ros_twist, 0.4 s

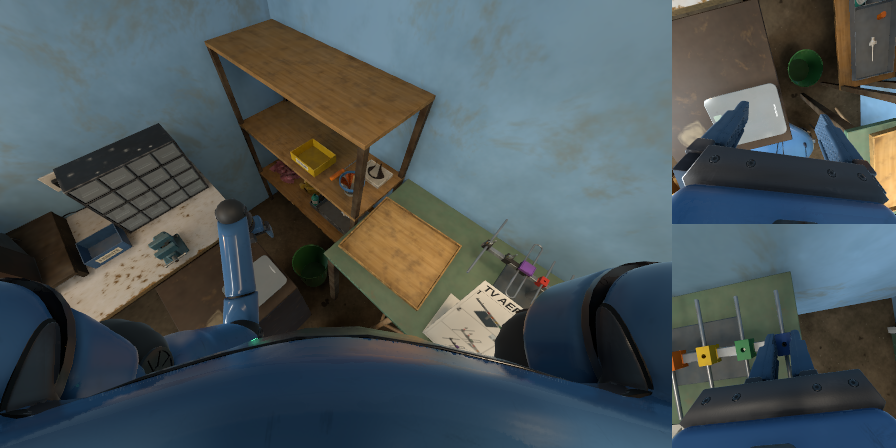R 112 -883 148, 31 -33 -89, -73 -68 -1, 21. L 477 273 158, 17 2 -98, 32 -95 3, 94. Base. Camera 98 -2 875, 51 -1 -86, -3 -100 0

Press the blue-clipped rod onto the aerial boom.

right_twist: {linear: {x: 0.000, y: 0.000, z: -0.051}, angular: {x: 0.00, y: 0.00, z: 0.00}}
right_gripper: {position: 0.000}
left_twist: {linear: {x: 0.000, y: 0.000, z: 0.000}, angular: {x: 0.00, y: 0.00, z: 0.00}}
left_gripper: {position: 0.094}
cmd_vel: {linear: {x: 0.000, y: 0.000}, angular: {z: 0.000}}
